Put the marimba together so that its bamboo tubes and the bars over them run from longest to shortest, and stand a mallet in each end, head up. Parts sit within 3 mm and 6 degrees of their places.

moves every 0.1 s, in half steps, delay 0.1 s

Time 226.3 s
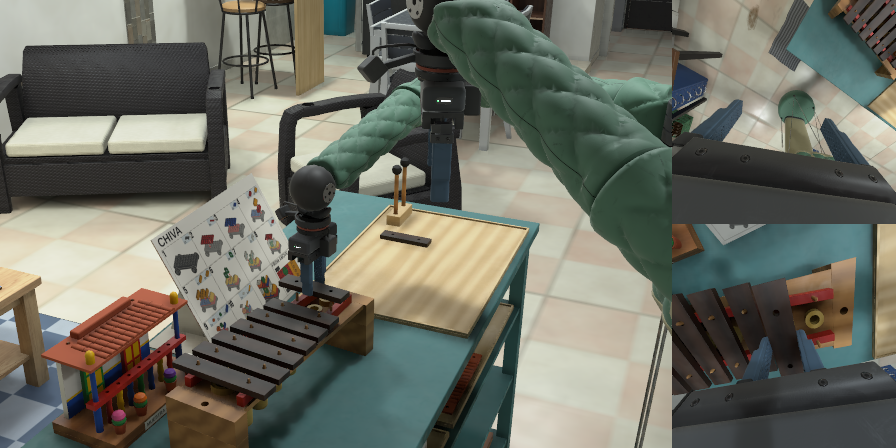C525 R488710627500600500549500587035e571623719 L532600494500600500506500600110e594590394

hold
hold
hold
hold
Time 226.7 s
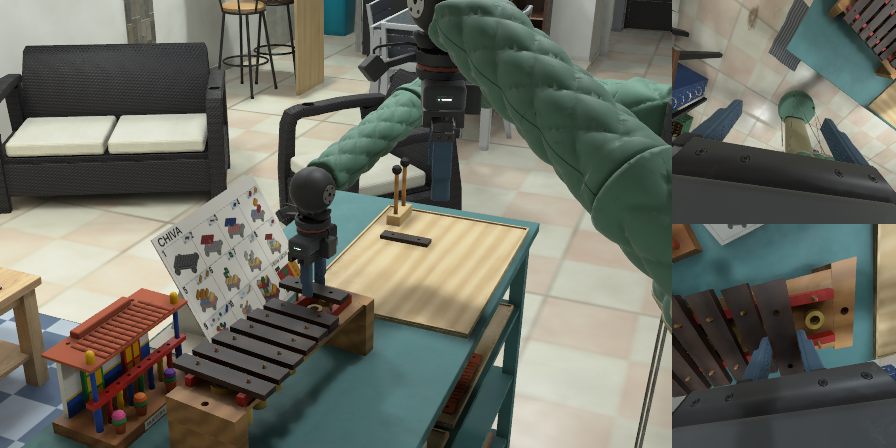C525 R488711627500600500550500587035e571624719 L532599494500600500506500600110e594590394

R503498503
R503498505
R503498505
hold
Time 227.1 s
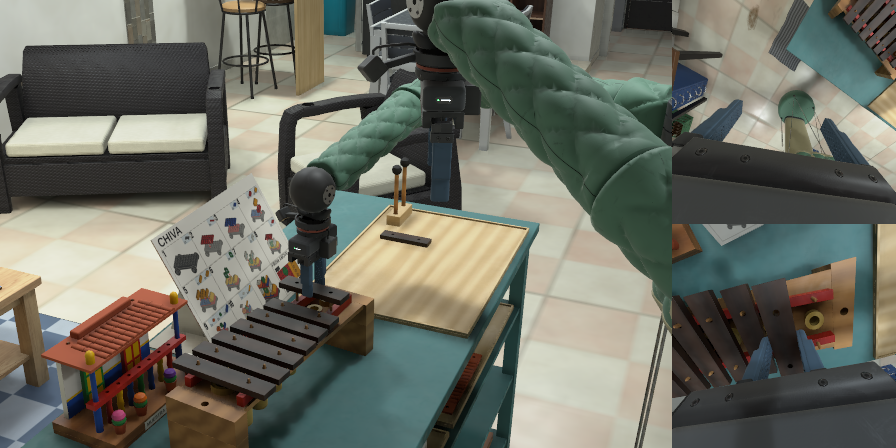C525 R488711628500600500550500587035e571624719 L532600494500600500506500600110e594590394

hold
hold
R502504501
R502510501
R502512501
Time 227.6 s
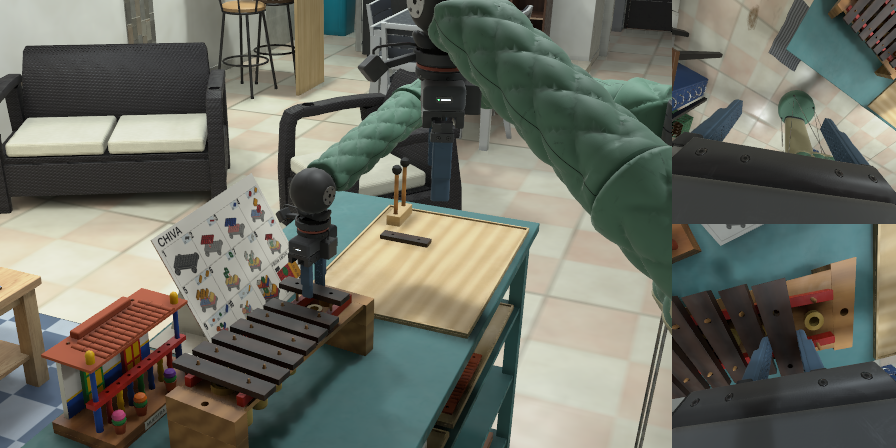C525 R488712628500600500550500587035e571624719 L532599494500600500506500600110e594590394

R502510501
R502508501
R502508501
R502510501
